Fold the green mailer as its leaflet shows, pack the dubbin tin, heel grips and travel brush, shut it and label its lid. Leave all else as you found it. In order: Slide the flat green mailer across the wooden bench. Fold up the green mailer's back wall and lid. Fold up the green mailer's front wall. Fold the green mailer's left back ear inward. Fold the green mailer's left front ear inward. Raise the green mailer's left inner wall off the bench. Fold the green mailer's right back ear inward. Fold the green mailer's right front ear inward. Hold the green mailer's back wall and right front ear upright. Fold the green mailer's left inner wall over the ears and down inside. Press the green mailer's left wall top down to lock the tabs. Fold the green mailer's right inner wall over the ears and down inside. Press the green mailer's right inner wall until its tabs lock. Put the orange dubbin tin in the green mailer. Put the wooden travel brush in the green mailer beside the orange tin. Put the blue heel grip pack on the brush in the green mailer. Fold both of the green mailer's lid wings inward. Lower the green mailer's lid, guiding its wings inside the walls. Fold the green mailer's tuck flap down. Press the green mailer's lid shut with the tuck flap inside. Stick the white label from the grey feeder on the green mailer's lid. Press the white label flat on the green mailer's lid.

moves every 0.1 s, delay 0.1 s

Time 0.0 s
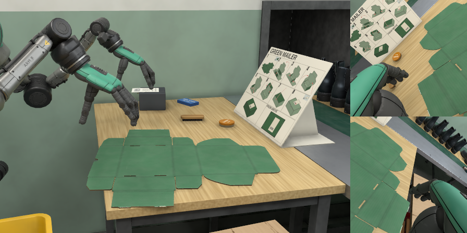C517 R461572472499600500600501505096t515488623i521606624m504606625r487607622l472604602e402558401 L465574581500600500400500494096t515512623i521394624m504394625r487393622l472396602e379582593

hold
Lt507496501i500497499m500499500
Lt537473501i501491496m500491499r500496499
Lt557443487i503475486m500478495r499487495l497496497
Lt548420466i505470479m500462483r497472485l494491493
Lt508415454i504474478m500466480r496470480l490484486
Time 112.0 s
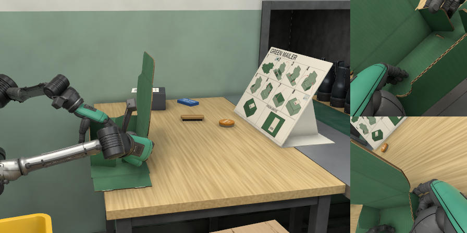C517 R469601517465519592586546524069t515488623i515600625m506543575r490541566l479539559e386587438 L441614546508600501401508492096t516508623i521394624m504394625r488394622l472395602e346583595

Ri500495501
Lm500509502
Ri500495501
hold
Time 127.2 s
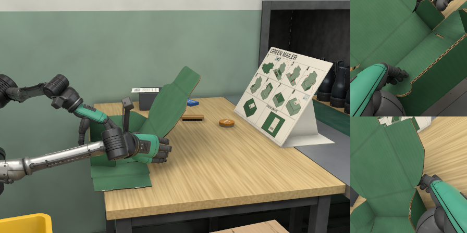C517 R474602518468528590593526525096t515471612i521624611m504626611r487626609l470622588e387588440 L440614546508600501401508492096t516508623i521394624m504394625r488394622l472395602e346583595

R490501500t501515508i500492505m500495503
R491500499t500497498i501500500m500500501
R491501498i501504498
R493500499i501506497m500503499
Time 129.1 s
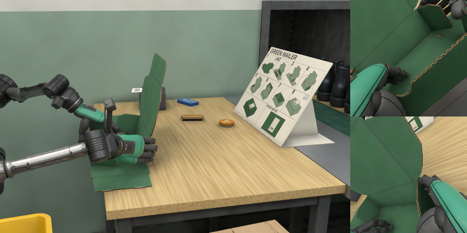C517 R464602518469527591594524525096t515468611i521625611m504626612r487626609l470622588e378589437 L440614546508600501401508492096t516508623i521394624m504394625r488394622l472395602e346583595

hold
Lm500503501
Ri500499501
hold
hold
hold
hold
hold
Ri500498500 Lm500503502
hold
Ri501498500
hold
hold
hold
hold
Ri500500501
hold
hold
Lm500503501
Ri499499501
hold
hold
hold
Ri500499501
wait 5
Ri501498501 Lm501502501
hold
Ri500498500 Lm501502500
hold
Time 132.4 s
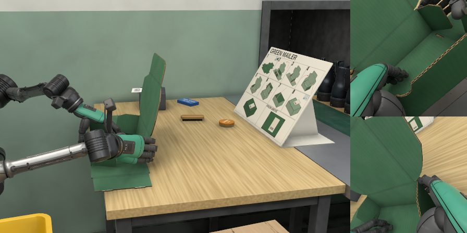C517 R464602518469527591594524525096t515468611i521625611m504626612r487626609l470622588e378589437 L440614546508600501401508492096t516508623i521394624m504393625r488394622l472395602e346583595

hold
hold
hold
Lm500503502
Ri500500501
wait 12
R498501500500499500500
R497501500500498500500 Lm500503502
R496501500500498499500
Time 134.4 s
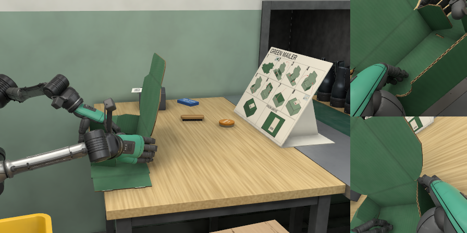C517 R464602518468527591594524526096t515468611i521626611m504626612r487626609l470622588e378589437 L440614546508600501401508492096t516508623i521394624m504394625r488394622l472395602e346583595

R496501500501498499500i500498501
R497502500501498498500 Lt501500500m500503501
R499502500501499498500
R499503501501500497500
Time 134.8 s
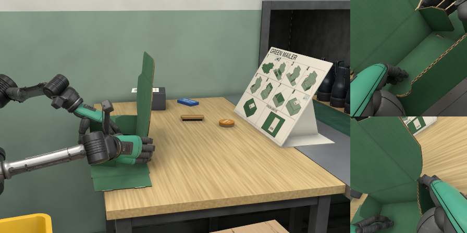C517 R462602517466527590593522528096t515468611i521625611m504626612r487626609l470622588e377589437 L440614546508600501401509492096t516508623i521394624m504394626r488394622l472395602e346583595

R499503501501500497500
R499503500501499497500
R500503500501499496500 Lt499500500
hold
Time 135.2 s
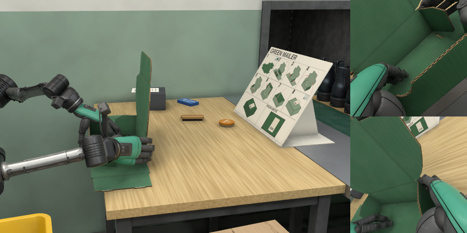C517 R462603517467527591594517529096t517467611i521625611m504626612r487626609l470622588e376589438 L440614546508600501401508492096t516508623i521394624m504394625r488394622l472395602e346583595

Rt496501500
Rt494501500
Lm500503501
Rt493501501
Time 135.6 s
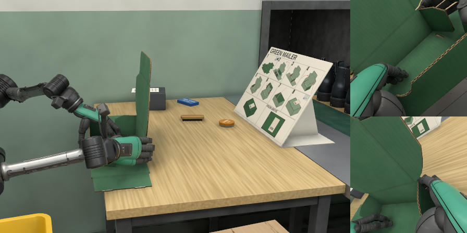C517 R462603517467527591594516529096t519467610i521625611m504626612r487626609l470622588e376589438 L440614546508600501401508492096t516508623i521394624m504394625r488394622l472395602e346583595

Rt493501501
Rt492501500
Rt492501500
Rt491502500
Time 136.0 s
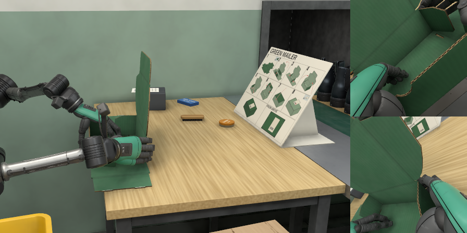C517 R462603517467527591594516529096t518467611i521625611m504626612r487626609l470622588e376589438 L440614546508600501401508492096t516508623i521394624m504394625r488394622l472395602e346583595

Rt491502500
Rt491502500
hold
hold
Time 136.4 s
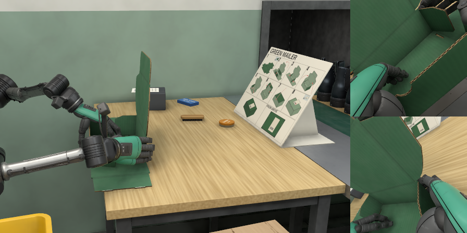C517 R462603517467527591594516529096t516467610i521625611m504626612r487626609l470622588e376589438 L440614546508600501401508492096t516508623i521394624m504394625r488394622l472395602e346583595

Rt492502501
Rt491502501i501498501
hold
hold
Ri501499501
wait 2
Rt490501500i501499501
Lm500502501
Ri501499501
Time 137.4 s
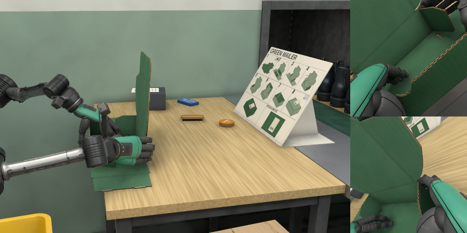C517 R462603517467527591594516529096t516468611i521625611m504626612r487626609l470622588e376589438 L440614546508600501401508492096t516508623i521394624m504394625r488394622l472395602e346583595

hold
Rt490502500
hold
Rt490502500i500499501
Rt490502500
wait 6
Ri500498501
Ri500498500
Ri501498500
Ri501498500
hold
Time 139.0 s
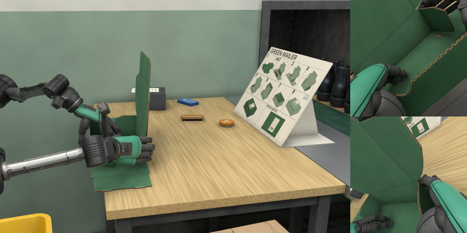C517 R462602517467527590594516529096t515468610i521624611m504626612r487626609l470622588e376589438 L440614546508600501401508492096t516508623i521394624m504394625r488394622l472395602e346583595

hold
Ri500500501
hold
Rt491502500i500500501 Lm500503501
hold
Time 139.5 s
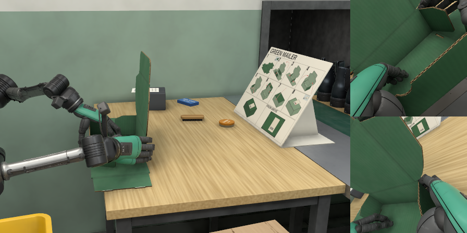C517 R462602517467527590594516529096t515468611i521625611m504626612r487626609l470622588e376589438 L440614546508600501401508492096t516508623i521394624m504394625r488394622l472395602e346583595

hold
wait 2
Rt492502500
hold
hold
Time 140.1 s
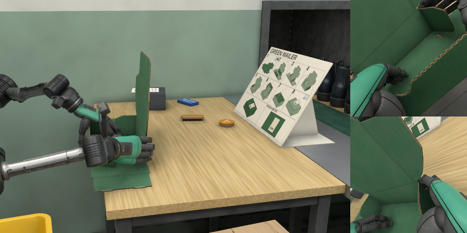C517 R462602517467527591594516529096t515468610i521625611m504626612r487626609l470622588e376589438 L440614546508600501401508492096t516508623i521394624m504394625r488394622l472395602e346583595

hold
hold
Lt500503500
Lt500504500
hold
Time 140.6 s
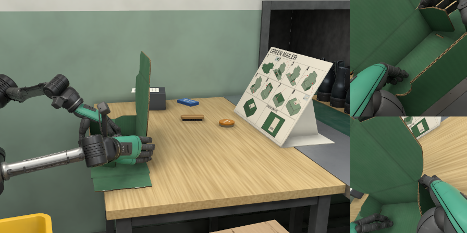C517 R462602517467527591594516529096t514468610i521625611m504626612r487626609l470622588e376589438 L440614546508600501401508492096t515511623i521394624m504394625r488394622l472395602e346583595

Rt493502501 Lt500501500
hold
Rt493502500 Li500501500m500504501r500501500l500501500
R499505501 Li500506501m500508500r500506500l501505503
R499505501501499498500t492501500 Li500511501m500513500r500512500l501508504
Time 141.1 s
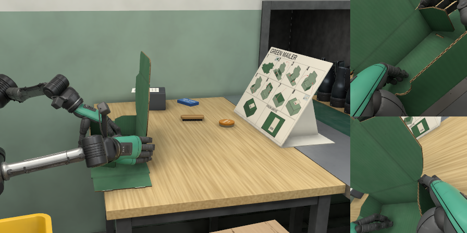C517 R462602517467527590594516529096t515468611i521625611m504626612r487626609l470622588e376589438 L440614546508600501401508492096t515513623i521395624m504393625r488394622l472396602e346583595

R499506501501499497500 Li500514501m500514501r500511500
R499506501501498497500 Lt500499500i500511500m500515501r500511500l500507503
R498507502501498497500 L497498500i500506500m500514501r500505500l500506503
R498507502501498496500 L495489500i500506500r500504500
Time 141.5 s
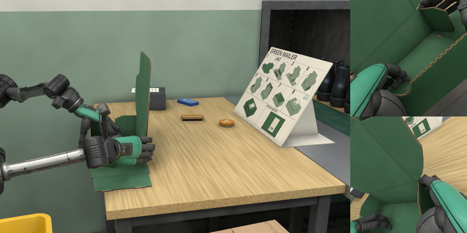C517 R462603517466527590594515531096t517468611i521625611m504626612r487626609l470622588e377589438 L441614546508600501401508492095t515513623i521406625m504400624r488408622l473405607e346583595

L493473499t500485503i500505501m500502501
Rt487502500 L490458498t500482503i500506500m500498500e510495505
Rt486502500 L490454502500502501500t499497501i500501500m500501500
Rt485502500 L493458509500504501500t499500499i500498500m500504500
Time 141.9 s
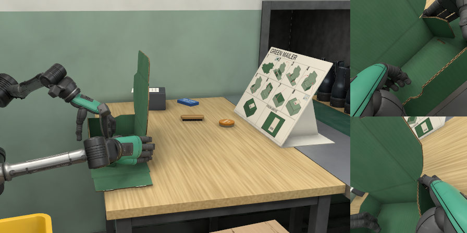C517 R462603518465528590594514532096t519467611i521625611m504626612r487626609l470622588e377589438 L437604546506600501401506492074t516500625i521414626m504408625r488411622l473410609e348582596

L496470524499510500500t500500499
Rt484503500 L498485541500517499500t500494500i499500500m500501500
L498494552500521499500t501483501i500510500m500506499
Rt483504500i499500501 L498496554499522499500t500499500i500499500m500500499
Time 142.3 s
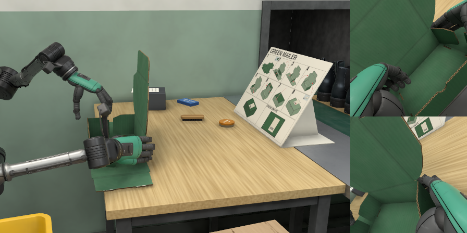C517 R462603518465528590594514532096t518467610i522625611m504626612r487626609l470622588e377589438 L435591555507600500400507506071t515498625i521412626m504412625r488411622l473411609e345576606

R499507500t483504500i499500500 L498502552499522498500t500501499i500497500m500499500
Rt483504500 L497510550498521496500
L497518541498516496500
L498525528498511497500
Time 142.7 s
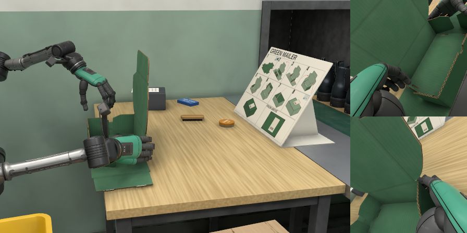C517 R462603518465528590594514532096t517467610i521626611m504626612r487626609l470622588e377589438 L433592577510599496408511537067t515494625i521413626m504412625r488411622l473411609e331563621

Rt483505501 L500528512499506498500
L501525500
Ri500499501 L502517491
L503508487
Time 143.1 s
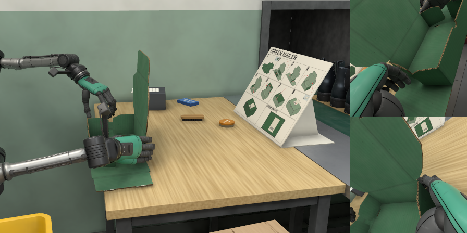C517 R462603518465528589594514532096t517467610i521626611m504626612r487626609l470622588e377589438 L433602584513599493413515546067t515495624i521412626m504412625r488412622l473411609e326561622

L504502485
Rt483505501 L504500484
L503501487i501497500
Ri500498500 Li502497500
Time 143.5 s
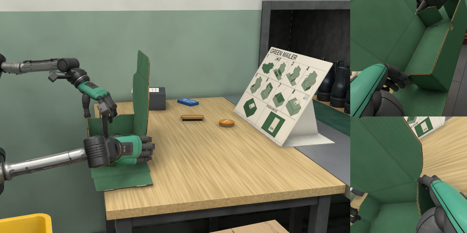C517 R462603518465528589594514532096t517467610i521626611m504626612r487626609l470622588e377589438 L434604579513599494412515546066t515495624i520414626m504412625r488412622l473411609e328565619

Rt483505501 L499499504499501499500
L496498514498501497500i503496499
L491499521495501492500i501498499
L487502522491502486500i499500500
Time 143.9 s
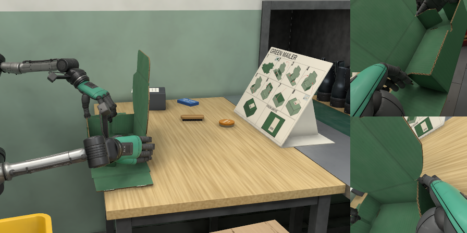C517 R462603518465528589594514532096t517468611i521624611m504626612r487626609l470622588e377589438 L434603581517598491413519546068t515495624i522411625m504412625r488411622l473411609e323561621

Ri500500501 L484504520489503483500e462484503
L484505518489503481500e462504487
Ri500500501 L484506517488503480500i500501500e463531463
L483507519487503479500e470547445
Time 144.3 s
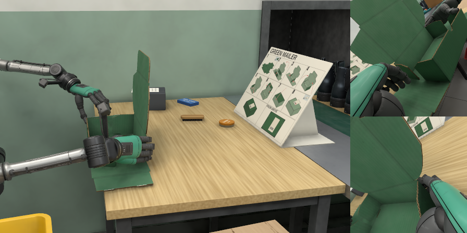C517 R462603518465528589594514532096t517468611i521625611m504626612r487626609l470622588e377589438 L428604587537590478422543546068t515494624i521411625m504412625r488412622l473411609e311558621

Rt483504500 L485506517489502481500e482539449
L492504509494501489500e493520472
Le499506492
hold
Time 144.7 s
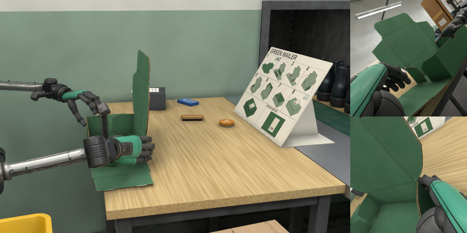C517 R462603518465528589594514532096t517468611i521626611m504626612r487626609l470622588e377589438 L423605594557574465437567540067t515495624i521412625m504412625r488412622l473411609e303573603

Rt483504500 L501500499
hold
hold
L501500499
Ri500498500
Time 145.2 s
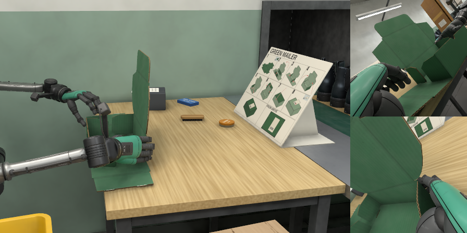C517 R462603518465528589594514532096t517468611i521626611m504626612r487626609l470622588e377589438 L423605593557574465437567540067t515495624i521412625m504412625r488412622l473411609e303573603

hold
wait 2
Rt493504502i500501499m500498500r500496503l501497503 L507505501499499498500
Rt497512506i500496502m500496501r500495504l501496505 L513510502498498497500
Rt498519509i500492504m500494502 L520508501
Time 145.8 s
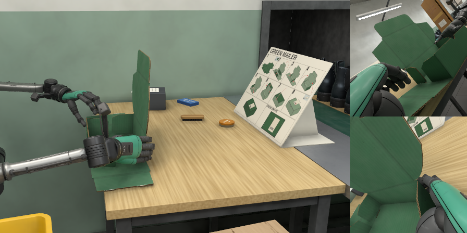C517 R462603518465528589594514532096t517468611i521625611m504625612r487625609l471621588e377589438 L424606593558574465438568539067t515495624i521412625m504412625r488412622l473411609e304574602

Rt496513507i500495504m500497502 L522500501499500499500
Ri500497502 L515486499499504498500
Rt492507504i500497502m500499501r500499501 L507473497498507497500e509494512
Rt491508503i500495502m500497501r500497502l500499500 L505464492499511498500
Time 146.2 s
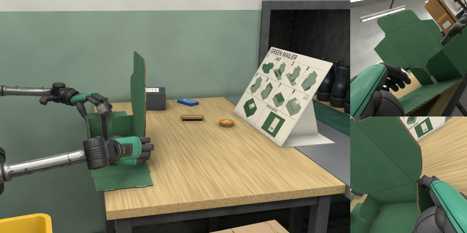C517 R462604518465528590594513532096t525481618i521621613m504621615r487622612l472616593e377589438 L431605593559571462440570538068t515495624i521412625m504412625r488412622l473411609e311577602

Ri500495503m500496502r500496502l500499501 L507462485500514499500
Rt490501500i500497502m500498502r500497502l500499501 L510463478500516500500
Rt489497499i500500501r500499501l500499500 L513466471500518500500
Rt489495498m500500501l500498501 L516472466500520501500
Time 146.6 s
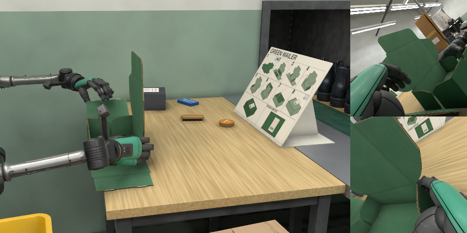C517 R462604518466528590594513532096t526486620i521617615m504618616r487619614l472614595e377589438 L434590587552570451450572548068t515495624i521412625m504412625r488412622l473411609e318573609

Rt490495498i500501501m500500501r500498501l500499501 L517479463501521501500
Rt491496498m500499501l500499501 L518487462502520501500
Rm500499501l500498502 L517494466502518501500t499499500e546498498
Rt491498500i500498501m500499501 L509501492502514501500t499498500
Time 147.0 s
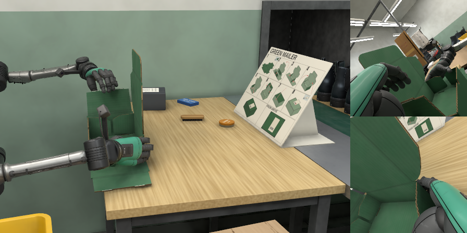C517 R462604518465528590594513532096t524480618i521620615m504618618r488618615l472612596e377589438 L440581572535571439465570562069t515496624i521412625m504412625r488412622l473411609e336573611

L499506521502510501500
Ri500499501 L494508537501508501500
Rt491500500 L493508540501507500500
L493508539501506500500t500498500
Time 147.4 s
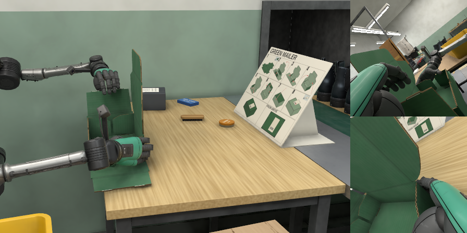C517 R462604518465528590594513532096t523477617i521619616m504617618r488618615l472611598e377589438 L441583576523573436475568569068t515495624i521412625m504412625r488412622l473411609e346570613

L493507538502504501500
Ri500499500 L492505538t501500500
Rt492500500 L491504539t500501500
L491505539501500500500
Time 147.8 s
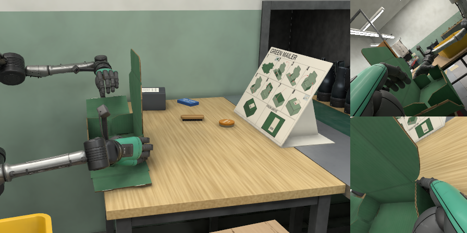C517 R462604518465528590594513532096t523477617i521619616m504617618r488618615l472611598e377589438 L438585592519574436479567571067t515494624i521412625m504412625r488412622l473411609e349566615

L491506537503500501500e503487509
L490509536507498502500e500486511
L491510533509497503500e497488509
L494507520506498502500
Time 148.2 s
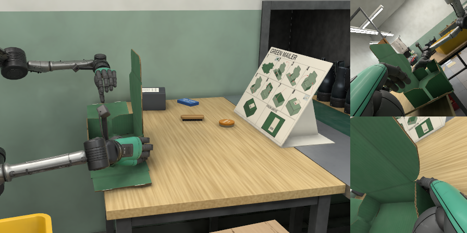C517 R462604518465528590594513532096t523476617i521619616m504617618r488618615l472611598e377589438 L433588608519577439478563574067t515494624i521412625m504412625r488412622l473411609e350561619

hold
hold
L500500500
L500502501
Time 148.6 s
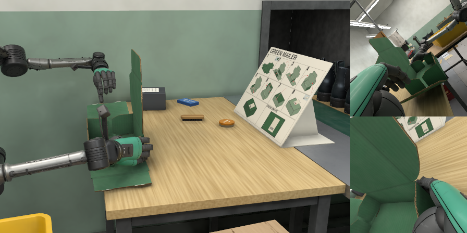C517 R462604518465528590594513532096t523476617i521619616m504617618r488618615l472611598e377589438 L432590613518581444476559577067t515494624i521412625m504412625r488412622l473411609e350560620

L502514502500502500500
L504527502499504500500
L506533503498506500500
L505531501498506499500
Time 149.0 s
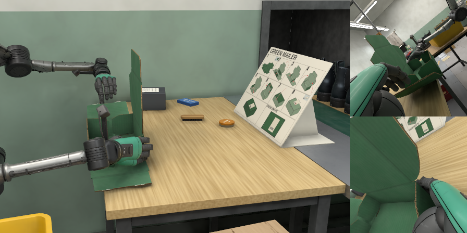C517 R462604518465528590594513532096t523476617i521619616m504617618r488618615l472611598e377589438 L432598614516580442478560577067t515494624i521412625m504412625r488412622l473411609e355560618

L506519487497504499500
L507506474497501499500
Rt492499499i500504497m500505497r500505497l499505496 L506493469497500500500
Rt496497498i500501500m500503498r500504497l500505496 L506484471497500500500m500499500
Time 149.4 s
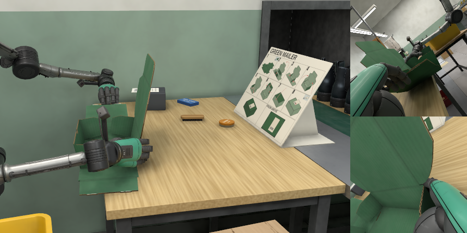C517 R462605518465528590594512532096t516477617i521619615m504617618r488617615l472611598e376589438 L435604608515577438483564575067t515495624i521412625m504413625r488412622l473411609e363560613

Rt500493495i500503497m500506496r500506495l499508492 L506481470497500499500
Rt499493495i500502498l500505495 L507481470e485509501
Rt500495495l499504496 L507483469499500501500m499500501e488507500
L508482470498499500500e492506498
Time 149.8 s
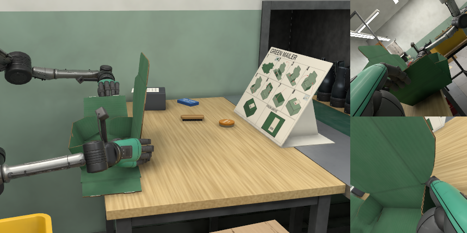C517 R461605518466527590594512532096t515469611i521624612m504624614r487624610l472618592e376589439 L438596596515574435484567573068t515495624i521412625m504411625r488412622l473411609e357565613

L507486469e495507495
Rt500501501 L507490467498500499500e497508494
Ri500499501 L507496466498500500500e500509492
Rt500502502 L508500466498500500500e501509490
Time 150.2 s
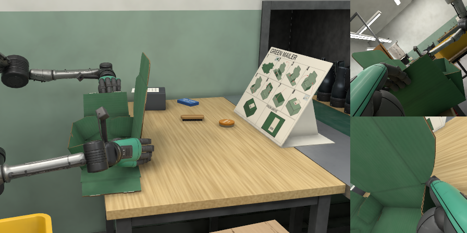C517 R461605518466527590594512532096t515467610i521625611m504624614r487624610l471619590e376589439 L441590582516573433484569571068t515495624i521412625m504412626r488412622l473411609e354568611

L507505466500500500500m500501500e502508490
L506510468503500500500m500501500
Rt500502501 L505513474508500501500
Ri501499501 L504516481514500503500
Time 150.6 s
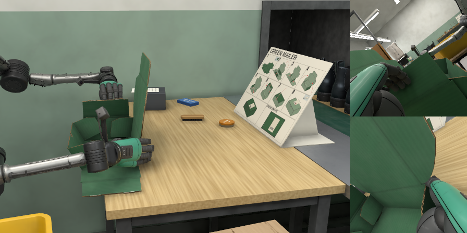C517 R462605518466527590594512532096t515469611i521624612m504624614r487624610l471619590e376589439 L444593569516574435484567572068t515495624i521411625m504412626r488412622l473411609e355572607

Ri501498501 L503518488517500504500
L502517493517499504500
Rt500500499 L500513497512499503500
Rt500499499i501499501 L500509499
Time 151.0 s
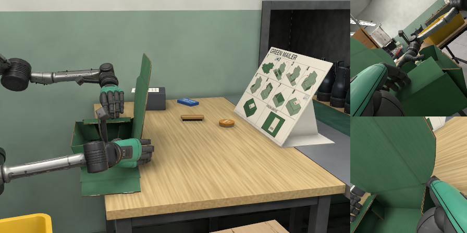C517 R461605517466527590594512532096t515469611i521623612m504624614r487624610l471619590e376589439 L445599564512587452480550585070t515495624i521410625m504408625r488412622l473411609e356571608

Lm500506500
Rt500499500 Li500503500m500507500
R500498501500500500500
R502493500498500506500t499499499 L499505502502500501500m500508501
R503488498497499511500t499498499 L499506503i500503501m500509501
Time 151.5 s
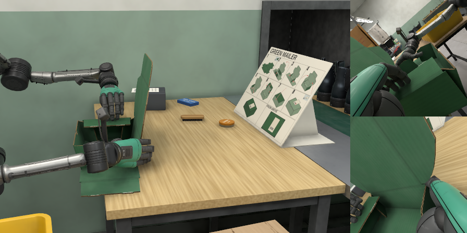C517 R462605517466527590594512532096t515468610i521623613m504624614r487624610l471619590e376589439 L445599564512587453480549585070t515495624i521410625m504408625r488412622l473411609e356570608

R504487495497495510500 L499506504i500504501
R504491492498491506500t501502502 L499506505m500511501
R504495489499488503500t501503503i501501500
R503497488499485500500t501503502 L499506505i500505500m500513500
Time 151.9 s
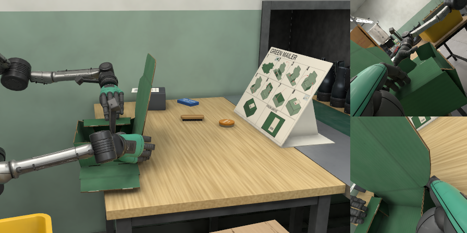C517 R462600515456524587589526537096t514467610i521622613m504624614r487624610l471619590e383587435 L445599565512587453480549585071t515495624i521410626m504407625r488412622l473411609e356570608

R503498489500484498500 L499506506i500506500m500514499
R503500490501484497500 L499506507i500506500m500515499
R503502491501485497500i499500500 L499506506
R503501492501486497500i499500499 L499507506m500516498
